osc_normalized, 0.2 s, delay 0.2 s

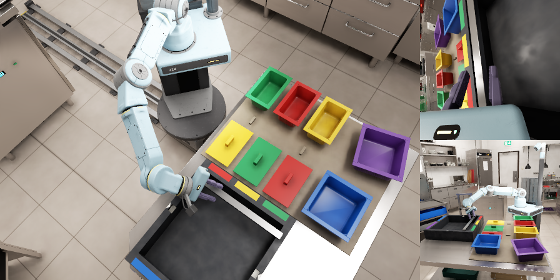R 802 3 94, 32 78 -54, 54 -62 -57, 38. Camera 1095 -10 1081, -45 4 -89, 20 98 -6

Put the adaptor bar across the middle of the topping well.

[-0.028, -0.013, 0.008, -0.156, -0.150, -0.001, -0.06]
